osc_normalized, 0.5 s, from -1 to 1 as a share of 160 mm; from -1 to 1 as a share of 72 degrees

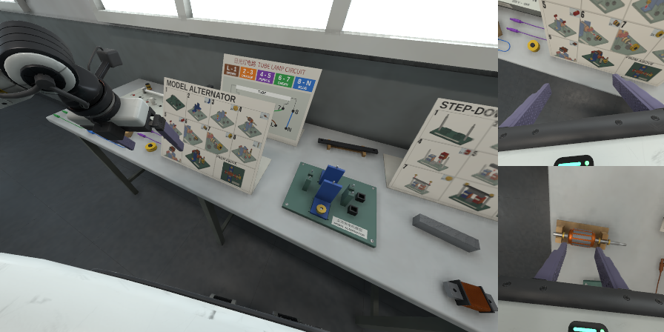R 243 -770 138, 0 0 -100, 94 -33 0, 58. L 429 342 192, 41 7 -91, 18 -98 0, 128. Base. Head 12 48. Camera 147 17 495, 65 14 -75, 21 -98 0

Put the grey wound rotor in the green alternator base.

[0.005, 0.001, -0.173, 0.000, 0.000, 0.000, 0.09, 0.000, 0.000, 0.000, 0.000, 0.000, 0.000, -1.00, 0.000, 0.000, 0.000, 0.000, 0.000]
